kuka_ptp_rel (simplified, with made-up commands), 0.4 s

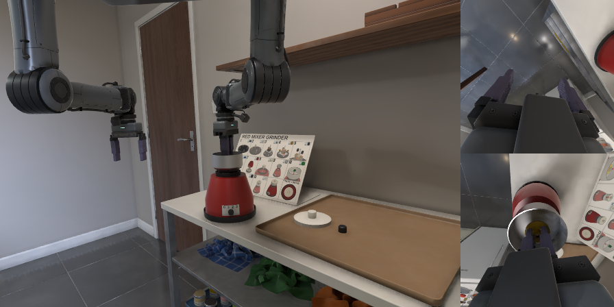R joints -1 -1 -14 95 -21 -94 -27, 404 -116 222, 0 0 -100, 88 -48 0, 16. L joints -8 3 -7 104 16 -96 -17, 381 234 231, 0 0 -100, -15 -99 0, 94. Torso joints 753. Base. Camera -559 -178 365, 99 5 -14, 5 -100 -5

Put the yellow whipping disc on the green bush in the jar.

R: PTP_REL {A1 0.35, A2 0.78, A3 -0.78, A4 -2.34, A5 0.29, A6 2.34, A7 0.54}
R: GRIP(13.4)
